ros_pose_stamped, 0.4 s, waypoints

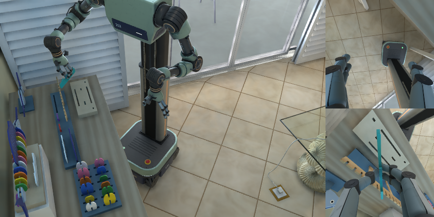R 326 -356 212, -4 14 -99, -28 95 14, 1, tips 0 -7 145, 12 10 147, -12 10 147. L 260 259 220, 0 0 -100, 0 -100 0, 126, tips 0 75 145, 12 -74 147, -12 -74 147. Base. Camera 1186 879 1375, -59 -37 -72, -55 84 3
right_pose: {position: {x: 0.3261, y: -0.3561, z: 0.2121}, orientation: {x: 0.144, y: -0.987, z: -0.072, w: 0.012}}
right_gripper: {position: 0.0006}
right_thumb: {thumb_x: 0.0000, thumb_y: -0.0074, thumb_z: 0.1446}
right_index: {index_x: 0.0115, index_y: 0.0103, index_z: 0.1470}
right_middle: {middle_x: -0.0115, middle_y: 0.0104, middle_z: 0.1471}
left_pose: {position: {x: 0.2595, y: 0.2589, z: 0.2197}, orientation: {x: 1.000, y: 0.000, z: -0.001, w: 0.000}}
left_gripper: {position: 0.1261}
left_thumb: {thumb_x: 0.0000, thumb_y: 0.0751, thumb_z: 0.1454}
left_index: {index_x: 0.0115, index_y: -0.0741, index_z: 0.1465}
left_middle: {middle_x: -0.0115, middle_y: -0.0741, middle_z: 0.1465}
base: {forward: 0.0000, left: 0.0000, turn_left: 0.000}

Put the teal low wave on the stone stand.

right_pose: {position: {x: 0.2603, y: -0.3201, z: 0.1844}, orientation: {x: -0.141, y: -0.987, z: -0.080, w: -0.005}}
right_gripper: {position: 0.0000}
right_thumb: {thumb_x: 0.0000, thumb_y: 0.0015, thumb_z: 0.1401}
right_index: {index_x: 0.0115, index_y: -0.0030, index_z: 0.1408}
right_middle: {middle_x: -0.0115, middle_y: -0.0026, middle_z: 0.1416}
left_pose: {position: {x: 0.2599, y: 0.2590, z: 0.2195}, orientation: {x: 1.000, y: 0.000, z: -0.001, w: 0.000}}
base: {forward: 0.0001, left: 0.0001, turn_left: 0.000}
